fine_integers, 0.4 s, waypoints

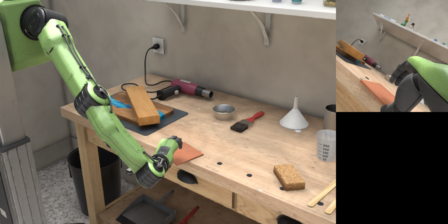R 225 -568 35, 67 27 -69, 64 25 72, 54, tips 15 13 124, 21 81 125, 4 81 125, -12 82 122. Camera -652 -1380 739, 67 62 -41, 67 -74 -4
22495,-56763,3522,14322,21027,8969,5372,1525,1258,12424,2112,8123,12536,434,8136,12528,-1220,8180,12187

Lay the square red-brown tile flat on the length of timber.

24776,-56137,1631,14863,20493,8766,4602,1525,1436,12424,2113,7954,12535,434,7975,12527,-1221,7948,12186
